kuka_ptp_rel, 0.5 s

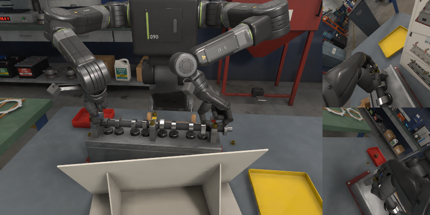R joints 95 19 -111 66 111 -109 -166, 470 -187 162, 0 1 -100, -86 -51 0, 4, tips 17 32 106, 18 58 108, 6 44 74, -10 40 65, -21 39 59. L joints 97 27 -111 94 80 -105 157, 466 205 161, 0 0 -100, 1 -100 0, 3, tips 18 -33 106, 18 -58 108, 6 -43 73, -10 -40 65, -21 -39 59. Torso joints 343. Base. Camera 1079 128 582, -86 -13 -50, -13 99 -2

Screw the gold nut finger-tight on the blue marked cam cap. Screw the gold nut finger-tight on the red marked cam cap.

R: PTP_REL {A1 -1.38, A2 0.69, A3 1.82, A4 -3.60, A5 3.90, A6 0.08, A7 8.02}
R: GRIP(0.0)
R: SET_thumb({thumb_x -0.6, thumb_y 5.0, thumb_z -2.0})
R: SET_index({index_x 0.3, index_y -5.0, index_z -2.1})
R: SET_middle({middle_x 0.1, middle_y 0.1, middle_z -4.3})
R: SET_ring({ring_x 0.0, ring_y 0.0, ring_z -4.3})
R: SET_little({little_x 1.5, little_y 0.2, little_z -4.3})
L: PTP_REL {A1 1.15, A2 2.00, A3 -1.28, A4 5.19, A5 -5.49, A6 3.27, A7 -7.75}
L: GRIP(0.0)
L: SET_thumb({thumb_x 0.1, thumb_y -4.3, thumb_z -0.9})
L: SET_index({index_x 1.5, index_y 3.4, index_z -0.5})
L: SET_middle({middle_x -0.5, middle_y -0.1, middle_z -3.5})
L: SET_ring({ring_x 0.1, ring_y 0.1, ring_z -3.4})
L: SET_little({little_x 0.4, little_y -0.1, little_z -2.8})
